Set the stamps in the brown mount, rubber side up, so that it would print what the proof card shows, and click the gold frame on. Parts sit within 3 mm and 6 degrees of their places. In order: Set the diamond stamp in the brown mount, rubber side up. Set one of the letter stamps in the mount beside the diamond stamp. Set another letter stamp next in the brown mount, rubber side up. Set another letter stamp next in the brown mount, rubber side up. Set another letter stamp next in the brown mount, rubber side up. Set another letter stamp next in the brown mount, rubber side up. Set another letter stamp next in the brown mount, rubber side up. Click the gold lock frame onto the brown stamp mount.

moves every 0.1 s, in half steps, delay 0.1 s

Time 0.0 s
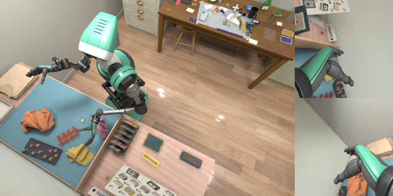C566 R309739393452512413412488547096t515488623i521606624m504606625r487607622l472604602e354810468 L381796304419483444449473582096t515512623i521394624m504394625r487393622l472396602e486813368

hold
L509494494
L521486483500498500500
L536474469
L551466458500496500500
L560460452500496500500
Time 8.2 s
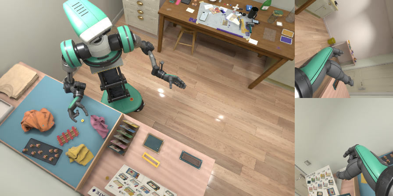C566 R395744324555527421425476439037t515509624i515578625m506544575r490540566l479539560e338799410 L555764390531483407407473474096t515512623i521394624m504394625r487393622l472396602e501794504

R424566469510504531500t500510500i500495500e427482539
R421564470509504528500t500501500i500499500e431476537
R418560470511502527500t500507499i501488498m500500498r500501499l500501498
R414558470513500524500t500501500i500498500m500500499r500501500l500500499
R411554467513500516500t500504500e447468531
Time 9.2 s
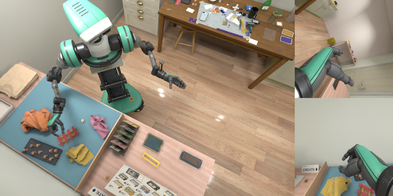C566 R349776306538560430434464434013t515527624i516567625m506544574r490540566l478539560e307786426 L555764390531483407407473474096t515512623i521394624m504394625r487393622l472396602e501794504

R414548460523514506500
R416550459526516511500
R418550460529516515500
R417550465530518516500
R414546470530518513500e492464455
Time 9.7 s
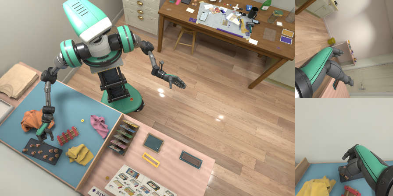C566 R326790296526576440428474436017t515525625i515569626m506544574r490540566l478539560e303778420 L555764390531483407407473474096t515512623i521394624m504394625r487393622l472396602e501794504

R409544476531518512500
R404542484529518511500
R402538490527520507500
R401538499527520504500
R399536505526520501500
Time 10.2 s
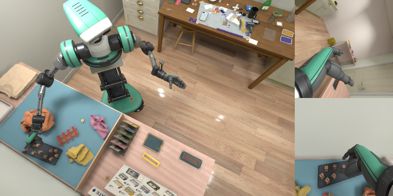C566 R300803291509591461420483442017t515525625i515569626m506544574r490540566l478539560e303771409 L555764390531483407407473474096t515512623i521394624m504394625r487393622l472396602e501794504

R400538514526520498500
R405538522524522497500
R417538525519520496500
R431538525515516496500
R452538520511510498500
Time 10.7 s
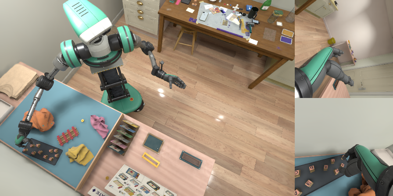C566 R275813295505598480410496456017t515525625i515569626m506544574r490540566l478539560e307768401 L555764390531483407407473474096t515512623i521394624m504394625r487393622l472396602e501794504

R471534514506508499500
R487520508503504499500
hold
hold
R500500500
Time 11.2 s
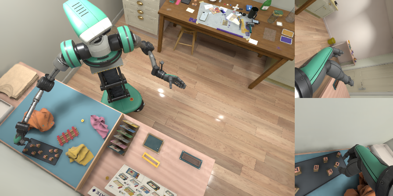C566 R267820299506599486408500461017t515525625i515569626m506544574r490540566l478539560e308768399 L555764390531483407407473474096t515512623i521394624m504394625r487393622l472396602e501794504

hold
R498504499
R495522497
R490546493
R488558492502502501500
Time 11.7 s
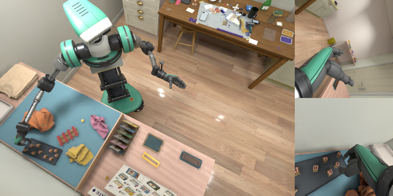C566 R266823298506599486408500461017t515525625i515569626m506544574r490540566l478539560e309768398 L555764390531483407407473474096t515512623i521394624m504394625r487393622l472396602e501794504

R490556490501502503500
R495544494
R498530499
R499520502
R500516500t501504500i500496500
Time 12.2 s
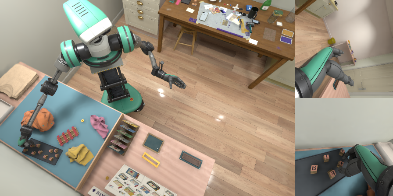C566 R264835297505599486408499461017t515525625i515569626m506544574r490540566l478539560e317769391 L555764390531483407407473474096t515512623i521394624m504394625r487393622l472396602e501794504

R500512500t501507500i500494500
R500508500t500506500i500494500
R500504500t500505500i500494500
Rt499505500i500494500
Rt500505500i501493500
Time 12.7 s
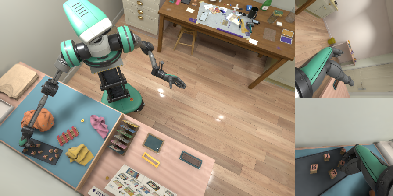C566 R264837297505599486408499461006t515532625i515562626m506544574r490540566l478539560e319768389 L555764390531483407407473474096t515512623i521394624m504394625r487393622l472396602e501794504

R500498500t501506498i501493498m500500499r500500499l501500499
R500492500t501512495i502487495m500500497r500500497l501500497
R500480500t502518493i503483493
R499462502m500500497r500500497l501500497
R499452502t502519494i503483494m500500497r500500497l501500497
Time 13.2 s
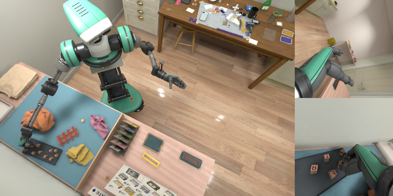C566 R264835297505599486408499461004t515533624i516559626m506544572r490540563l479539557e317769390 L555764390531483407407473474096t515512623i521394624m504394625r487393622l472396602e501794504

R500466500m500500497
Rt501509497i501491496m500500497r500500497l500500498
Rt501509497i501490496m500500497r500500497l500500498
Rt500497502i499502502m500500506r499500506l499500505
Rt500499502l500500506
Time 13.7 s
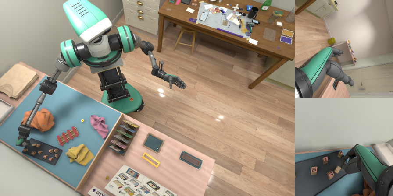C566 R264829297505599486408499462000t515541622i517551624m506544567r491540559l479539554e314768393 L555764390531483407407473474096t515512623i521394624m504394625r487393622l472396602e501794504

Rt500500502i500499502
R500498500500498500500t500495501i499503501
R502494501502494501500t500490500i499511500
R503488502503488502500t500486500i499515500
R505490503505482503500
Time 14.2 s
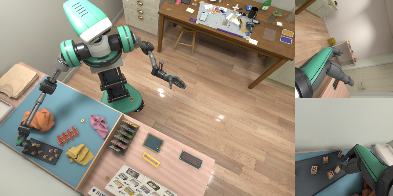C566 R265828297505599487409499459004t515533625i516560626m506544574r490540566l479539560e314768393 L555764390531483407407473474096t515512623i521394624m504394625r487393622l472396602e501794504

R508494503507478505500
R509500504508472506500
R509502504508468506500
R508504503510466507500
R506504502509466508500e489492509
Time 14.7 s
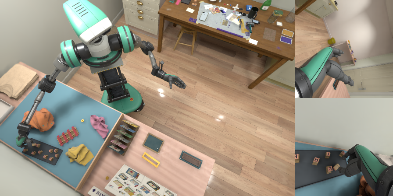C566 R267828298502600495422498438016t515525625i515568626m506544574r490540566l479539560e311769397 L555764390531483407407473474096t515512623i521394624m504394625r487393622l472396602e501794504

R504502501509466508500
R503502502509466508500
R504502501506466509500
R503502499506466509500
R503500499506466512500
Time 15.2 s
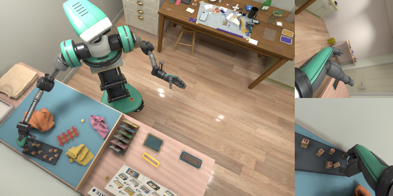C566 R268829299494600502445498416016t515525625i515568626m506544574r490540566l479539560e308768398 L555764390531483407407473474096t515512623i521394624m504394625r487393622l472396602e501794504

R503500499506466512500
R504502501505466511500
R503502502504466512500
R503502502503466514500
R504502501502466511500
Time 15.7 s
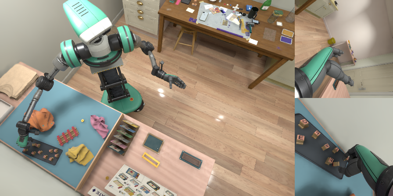C566 R268829299482598503474498403016t515525625i515568626m506544574r490540566l479539560e307767400 L555764390531483407407473474096t515512623i521394624m504394625r487393622l472396602e501794504

R504502501502466511500
R506500502502466511500
R508500503502466511500
R506500502502468511500
R506502502502470508500
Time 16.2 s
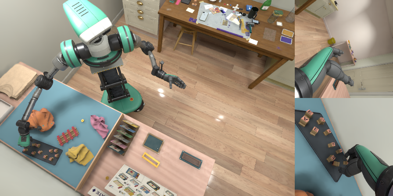C566 R269830299471596497505499400016t515525625i515568626m506544574r490540566l479539560e305767402 L555764390531483407407473474096t515512623i521394624m504394625r487393622l472396602e501794504

R506506502500474507500
R503510502501480506500
R502512501502484504500
R502510501
hold
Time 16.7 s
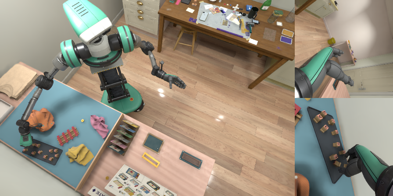C566 R270832299467594492525501403016t515525625i515568626m506544574r490540566l479539560e305768402 L555764390531483407407473474096t515512623i521394624m504394625r487393622l472396602e501794504

hold
hold
R501510503499500502500
R501522506
R502526504
R502520501
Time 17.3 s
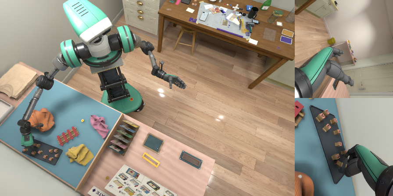C566 R270834300467594492525501403016t515525625i515568626m506544574r490540566l479539560e306769403 L555764390531483407407473474096t515512623i521394624m504394625r487393622l472396602e501794504

R500516500
R500514500
R500512500
R500508500
hold
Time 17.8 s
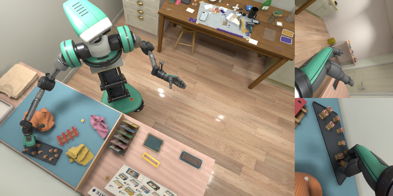C566 R270839300467594492525501403016t515525625i515568626m506544574r490540566l479539560e308771401 L555764390531483407407473474096t515512623i521394624m504394625r487393622l472396602e501794504

hold
hold
R500500500t500507500i500494500
hold
Rt500506500i500493500
Rt500506500i500493500
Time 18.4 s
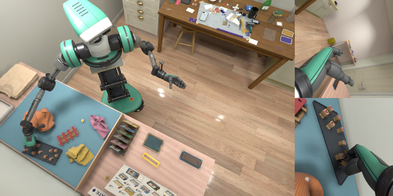C566 R270840300467594492525501403008t515531625i515563626m506544574r490540566l479539560e308771401 L555764390531483407407473474096t515512623i521394624m504394625r487393622l472396602e501794504

Rt500505500i501493500
Rt501504498i501494498
Rt501510496i502489495m500500498r500500498l500500498
Rt502517494i503483493m500500497r500500497
Rt502519494m500500497l501500497
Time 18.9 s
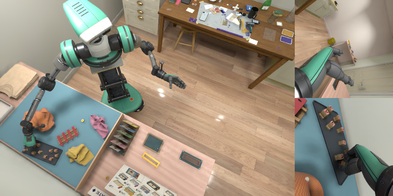C566 R270840300467594492525501403005t515532624i516559625m506544573r490540565l479539559e308771401 L555764390531483407407473474096t515512623i521394624m504394625r487393622l472396602e501794504

R500492500m500500497r500500497
R500482500m500500497r500500497l501501497
R500468500i502483494m500500497r500500497
R500460500
R500472500t502517494m500500497r500501497l500500498
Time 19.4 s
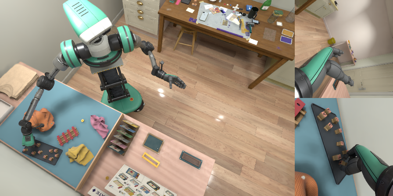C566 R270835300466594492525501403004t515533624i516560626m506544568r490540561l479540555e307770402 L555764390531483407407473474096t515512623i521394624m504394625r487393622l472396602e501794504

hold
hold
R500498500m500500497r500501498l500501498
hold
hold
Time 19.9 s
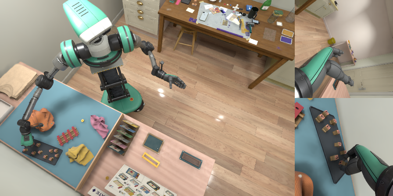C566 R270833300467594492525501403004t515533624i516560626m507545565r490541557l478541552e305768404 L555764390531483407407473474096t515512623i521394624m504394625r487393622l472396602e501794504

R509484501499500497500m500501499r500501499l500501499
R519468501501500496500
R538460502501502491500
R558462504503504482500
R580468507504504476500e481482521
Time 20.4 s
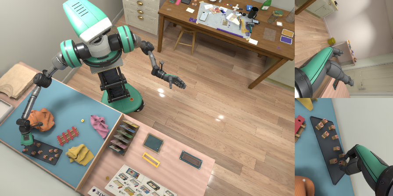C566 R276826300471595493524500403004t515533624i516560626m507545563r490542556l478542551e302766406 L555764390531483407407473474096t515512623i521394624m504394625r487393622l472396602e501794504

R593474513505504472500
R599482522507504469500
R598486531508504464500
R592488542507504461500
R587492550507502461500
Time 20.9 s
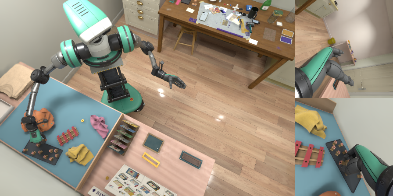C566 R302821306498600499520499402004t515533624i516560626m507546563r490542556l478542551e297763412 L555764390531483407407473474096t515512623i521394624m504394625r487393622l472396602e501794504

R583496560507502461500
R578498566507502461500
R572502575507502461500
R566504580506502463500
R560508585505502465500
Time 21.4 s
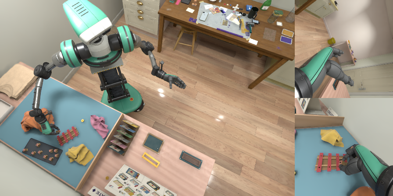C566 R324820324532595505518499402004t515533624i516560626m507546563r490542556l478542551e295769427 L555764390531483407407473474096t515512623i521394624m504394625r487393622l472396602e501794504

R554512591507502466500
R546516595507502466500
R539520598507502469500
R532528598508500471500
R525532598507500473500e532514583
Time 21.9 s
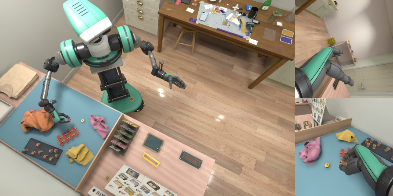C566 R338824349558581509515500401004t515533624i516560626m507546563r490542556l478542551e301780450 L555764390531483407407473474096t515512623i521394624m504394625r487393622l472396602e501794504

R520538587507500476500e533510572
R515540574505498482500
R512540550504498488500
R507538529503500492500
R502524511
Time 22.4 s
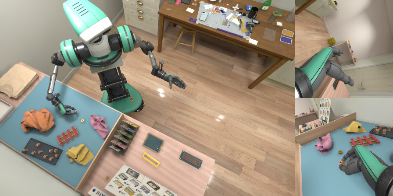C566 R343833368571570512515501401004t515533624i516560626m507546563r490542556l478542551e309784467 L555764390531482407407473474096t515512623i521394624m504394625r487393622l472396602e501793504

hold
R500500500
hold
R500500500
R498506499t501516494i503482493r500501499
R498512499
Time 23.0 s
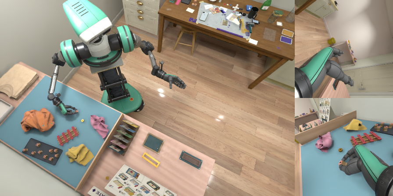C566 R343835369571569512515502401004t515533624i516560626m507546563r490542556l478542551e311785468 L555764390531483407407473474096t515512623i521394624m504394625r487393622l472396602e501793504

R500514500
R499510502
R497506501
hold
R500502500
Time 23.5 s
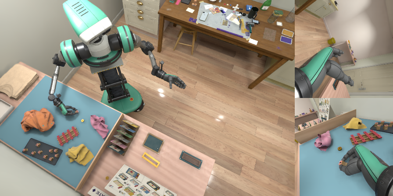C566 R343838369571569512515502401004t515533624i516559625m507546563r490543555l478542551e311786467 L555764390531483407407473474096t515512623i521394624m504394625r487393622l472396602e501793504

hold
hold
R496502499t501515495i503484494
R493502500t501513496i503487495
R491502499t500511497i502488496
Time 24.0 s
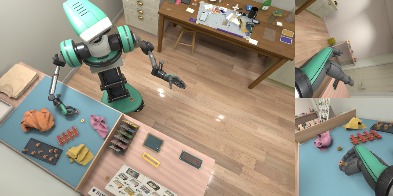C566 R342838369571569512515502401005t515533624i516559625m507546563r490543555l478542551e311786467 L555764390531483407407473474096t515512623i521394624m504394625r487393622l472396602e501793504

R491504499t500510498i501490497
R490504498t500509498
R491504499i501491497
R494504498t499508498
R494504498
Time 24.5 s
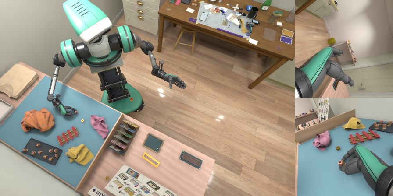C566 R340839368571569513515502401005t516532624i516560626m507546563r490543555l478542551e311786466 L555764390531483407407473474096t515512623i521394624m504394625r487393622l472396602e501793504

Ri501492498r499500501
Rm500499500l501500501
Rt500508498r500500501
hold
Rt500506498i501494498
Rt500502499i500498499
Rt500499500i500501500
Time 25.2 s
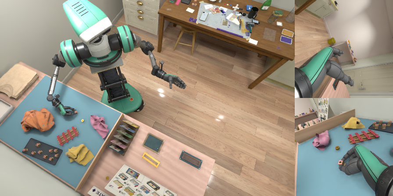C566 R339839368571569513515502401005t515532625i516560626m507545563r490543557l478542551e311786466 L555764390531483407407473474096t515512623i521394624m504394625r487393622l472396602e501793504

R500500500t500499500i500501500
Rt500498500i500502500
Rt500498500i500502500
Rt500495500i499506500m500500502r500499501l500499501
Rt500495500i499507500m500498504r500498504l500498503
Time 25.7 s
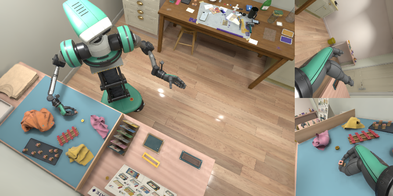C566 R339839368571569513515502401009t515529624i516562626m507545563r490543557l479542551e311786466 L555764390531483407407473474096t515512623i521394624m504394625r487393622l472396602e501793504

Rm500499507r500500504l501498503
Rm500500504r500500504l501499505
Rm500500503r500500503
Rm500500502l500500504
Rr500500502l500500502
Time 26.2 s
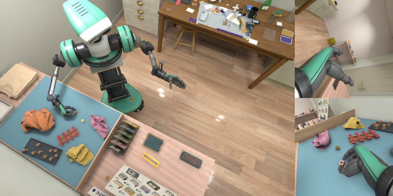C566 R339839368571569512515502401017t515525624i515569626m507543570r490542562l479539557e311786466 L555764390531483407407473474096t515512623i521394624m504394625r487393622l472396602e501793504

Rm499500502l500500502
R500496500m499500502r500499502
R500480500m500500502
R500466500499496502500m500500502
R503470499498488506500m500501502r500499501
R503480499498482513500
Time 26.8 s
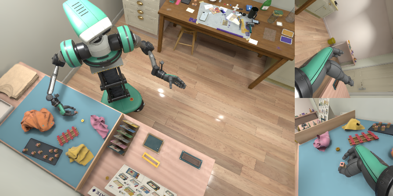C566 R339835368571570513516502401017t515524624i515570626m506543573r490541565l479539560e310785466 L555764390531483407407473474096t515512623i521394624m504394625r487393622l472396602e501793504

R503490499497476518500
R504492498494470520500
R504496498492468521500
R504496498492468521500
R504496501491468520500
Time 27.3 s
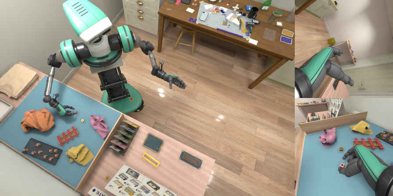C566 R340833368554580524538502408017t515524624i515570626m506544574r490540566l479539560e304781460 L555764390531483407407473474096t515512623i521394624m504394625r487393622l472396602e501793504

R504496501489468519500
R504496501487470518500
R506496499489470516500e482484480
R504496501487468515500
R503498502486468517500
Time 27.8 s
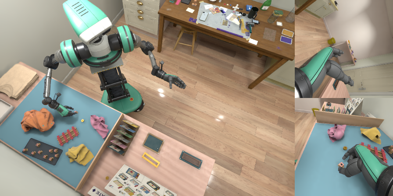C566 R340832368532591528563502422017t515524624i515570626m506544574r490540566l479539560e300777454 L555764390531483407407473474096t515512623i521394624m504394625r487393622l472396602e501794504

R503498502484468516500
R505498503484470513500
R503496502482470512500
R502498504482468512500
R502498504482468512500
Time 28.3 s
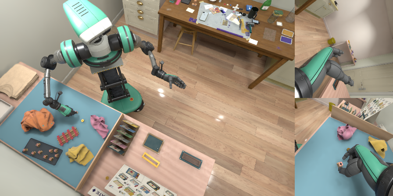C566 R340832369512597520582501443017t515524624i515570626m506544574r490540566l479539560e297775451 L555764390531483407407473474096t515512623i521394624m504394625r487393622l472396602e501794504

R502498504480470511500
R502498504480470508500
R502498504480468508500
R502498504480468508500
R501498503479468505500
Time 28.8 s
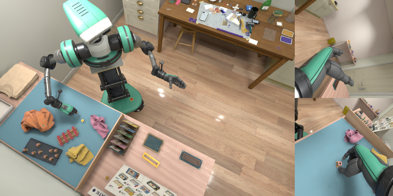C566 R340832369500600503595501469017t515524624i515570626m506544574r490540566l479539560e297774452 L555764390531483407407473474096t515512623i521394624m504394625r487393622l472396602e501794504

R499500504479470502500
R501498506479470502500
R501498506479468502500e499494512
R499500504478468500500
R498502503481472499500
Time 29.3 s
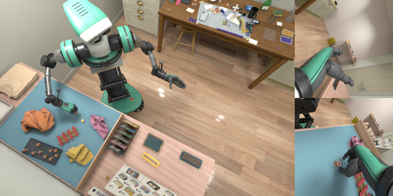C566 R340832370498599483600501497017t515524624i515570626m506544574r490540566l479539560e297774454 L555764390531483407407473474096t515512623i521394624m504394625r487393622l472396602e501794504

R498502503484476499500
R499504502487482498500
R499508502491486499500
R501506503496492499500
hold
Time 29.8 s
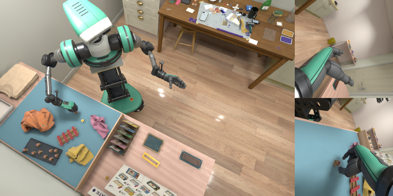C566 R340833370505595470598501518017t515524624i515570626m506544574r490540566l479539560e298774457 L555764390531483407407473474096t515512623i521394624m504394625r487393622l472396602e501793504

R500500500
hold
hold
R501508498498500499500
R501516498t500503500i500497500
R500522500t500505499i500494499m500500499
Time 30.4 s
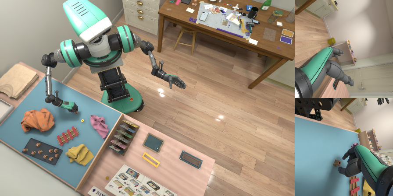C566 R340834370506595469598500519017t515524624i515569626m506544574r490540566l479539560e298775457 L555764390531483407407473474096t515512623i521394624m504394625r487393622l472396602e501793504

R500524500t500502500i500497500m500499500
R500520500m500499500
R500514500m500500501
Rm500501500
hold
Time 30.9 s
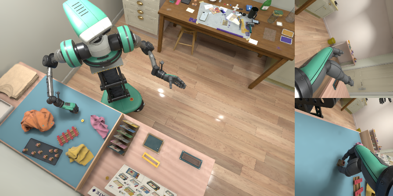C566 R340839370506595469598500519013t515527624i515566626m506543574r490540566l479539560e299776456 L555764390531483407407473474096t515512623i521394624m504394625r487393622l472396602e501793504

hold
Rt500505500i500494500
R500500500501502498500
Rt500505500i501493500
Rt500505500i501493500
Rt500504499i501494498
